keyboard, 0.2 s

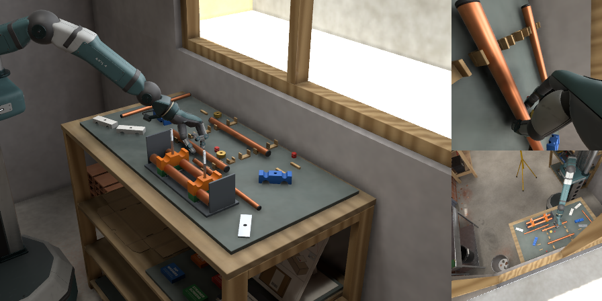R -94 821 1544, 31 85 -43, 82 0 58, 10, tips 15 27 124, 16 60 125, 6 44 74. Base. Camera 853, 0 47 88, 100 1 0

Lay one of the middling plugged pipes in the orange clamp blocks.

> a1 r4 w1 x10 thumb 0 2 -1 index 0 -1 -1 middle 0 0 -2
